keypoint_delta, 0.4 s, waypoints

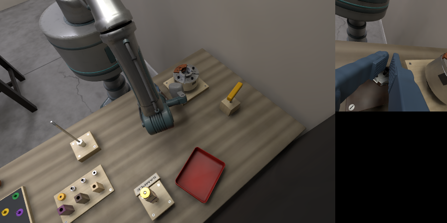R -97 572 446, -16 51 85, 96 -10 24, 7. Base. Camera 621, -6 86 50, 100 7 0

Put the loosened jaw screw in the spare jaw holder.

R500506500507500501493501497 B500500500
